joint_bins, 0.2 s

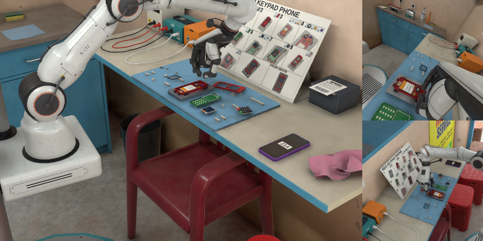R joints 0 41 65 -8 110 -132, 632 87 54, -22 -16 -96, -14 98 -13, 3, tips 24 49 155, 25 85 157, 9 61 100, -14 58 89, -31 57 80. Torso joints 449. Base. Camera -131 -1332 791, 37 79 -49, 90 -44 -2

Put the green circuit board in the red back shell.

128 128 127 127 129 128 4 128 128 128 128 128 128 128 128 130 128 128 130 128 127 129 128 128 128 128
